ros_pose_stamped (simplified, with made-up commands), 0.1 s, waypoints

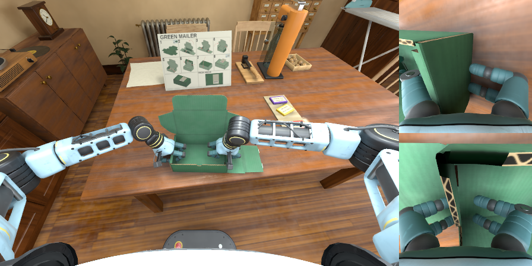R 445 -94 9, 21 10 -97, 1 99 10, 23, tips 19 -20 109, 19 20 109, -19 20 109, -19 -20 109. L 430 93 -3, 0 -44 -90, 3 90 -44, 10, tips 19 13 106, 19 -13 105, -19 -14 105, -19 12 105. Base. Head 0 52. Camera 125 -1 558, 62 0 -78, 0 -100 0
right_pose: {position: {x: 0.4451, y: -0.0945, z: 0.0089}, orientation: {x: 0.013, y: 0.993, z: 0.051, w: 0.105}}
right_gripper: {position: 0.0235}
right_thumb: {thumb_x: 0.0186, thumb_y: -0.0199, thumb_z: 0.1093}
right_index: {index_x: 0.0186, index_y: 0.0197, index_z: 0.1086}
right_middle: {middle_x: -0.0186, middle_y: 0.0198, middle_z: 0.1091}
right_ring: {ring_x: -0.0186, ring_y: -0.0204, ring_z: 0.1091}
left_pose: {position: {x: 0.4304, y: 0.0926, z: -0.0025}, orientation: {x: 0.015, y: 0.974, z: -0.226, w: 0.002}}
left_gripper: {position: 0.0098}
left_thumb: {thumb_x: 0.0186, thumb_y: 0.0128, thumb_z: 0.1060}
left_index: {index_x: 0.0186, index_y: -0.0132, index_z: 0.1053}
left_middle: {middle_x: -0.0186, middle_y: -0.0137, middle_z: 0.1055}
left_ring: {ring_x: -0.0186, ring_y: 0.0119, ring_z: 0.1053}
base: {forward: 0.0000, left: 0.0000, turn_left: 0.000}
head: {pan: 0.001, tilt: 0.902}

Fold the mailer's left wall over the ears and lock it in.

right_pose: {position: {x: 0.4518, y: -0.0606, z: 0.0087}, orientation: {x: 0.012, y: 0.993, z: 0.052, w: 0.102}}
right_gripper: {position: 0.0226}
right_thumb: {thumb_x: 0.0186, thumb_y: -0.0196, thumb_z: 0.1083}
right_index: {index_x: 0.0186, index_y: 0.0178, index_z: 0.1080}
right_middle: {middle_x: -0.0186, middle_y: 0.0178, middle_z: 0.1082}
right_ring: {ring_x: -0.0186, ring_y: -0.0180, ring_z: 0.1081}
left_pose: {position: {x: 0.4310, y: 0.0935, z: -0.0089}, orientation: {x: 0.016, y: 0.973, z: -0.230, w: -0.005}}
left_gripper: {position: 0.0079}
left_thumb: {thumb_x: 0.0186, thumb_y: 0.0122, thumb_z: 0.1052}
left_index: {index_x: 0.0186, index_y: -0.0121, index_z: 0.1041}
left_middle: {middle_x: -0.0186, middle_y: -0.0123, middle_z: 0.1051}
left_ring: {ring_x: -0.0186, ring_y: 0.0102, ring_z: 0.1053}
base: {forward: -0.0001, left: -0.0002, turn_left: 0.000}
head: {pan: 0.013, tilt: 0.900}
